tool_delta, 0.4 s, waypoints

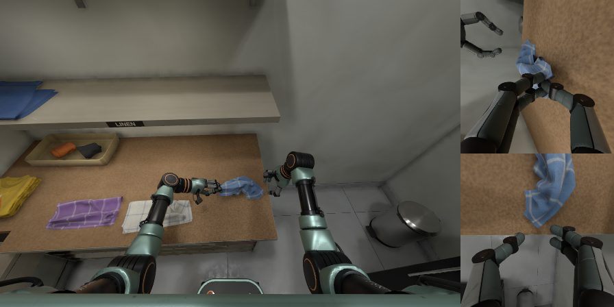R 178 702 395, -27 95 14, -12 -18 98, 40, tips 0 -29 145, 12 28 146, -12 28 146. L -50 724 394, 82 53 21, -51 85 -14, 0, tips 0 15 143, 12 3 145, -12 9 141. Base. Head 0 50. Camera 1593, 0 77 64, 100 0 0

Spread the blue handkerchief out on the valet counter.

R501500500500500501501t500498500i500500500m500500500 L506484526500501500500t500482491i500516491m500508495 B500501531
